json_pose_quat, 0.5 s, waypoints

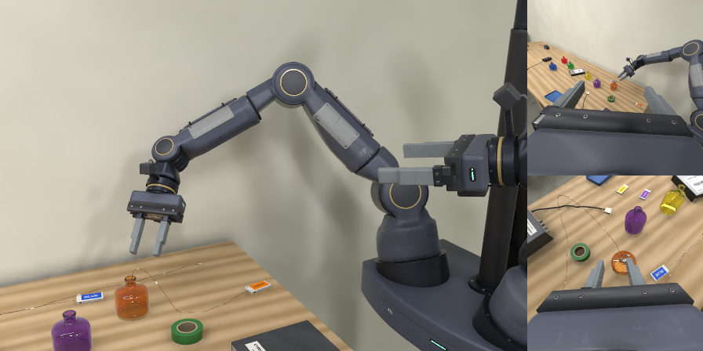R 605 -354 132, 48 52 -71, 75 -66 2, 40. L 383 133 416, 51 -84 -16, -85 -53 4, 110. Base. Camera 941 718 654, -47 -82 -31, -87 50 0
{"right": {"position": [0.605, -0.354, 0.132], "rotation": [0.146, -0.841, -0.384, -0.352], "gripper": 0.040}, "left": {"position": [0.383, 0.133, 0.416], "rotation": [0.327, 0.672, -0.360, 0.558], "gripper": 0.110}, "base": [0.000, 0.000, 0.000]}

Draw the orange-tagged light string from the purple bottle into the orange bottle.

{"right": {"position": [0.578, -0.358, 0.148], "rotation": [0.121, -0.863, -0.393, -0.295]}}
